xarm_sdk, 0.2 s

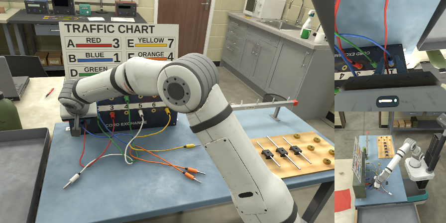R 673 373 956, 60 -4 -80, 7 100 0, 27. Base. Camera -108 362 1464, 79 -33 -52, -34 -94 8
arm.set_servo_cartesian([672.5, 372.6, 956.3, 180.0, 36.9, 175.8])
arm.set_gripper_position(209)
base.move(0.0, 0.0, 0.0)

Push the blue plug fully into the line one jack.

arm.set_servo_cartesian([672.7, 372.8, 956.0, 180.0, 36.9, 175.8])
arm.set_gripper_position(0)
base.move(0.1, 0.0, 0.0)
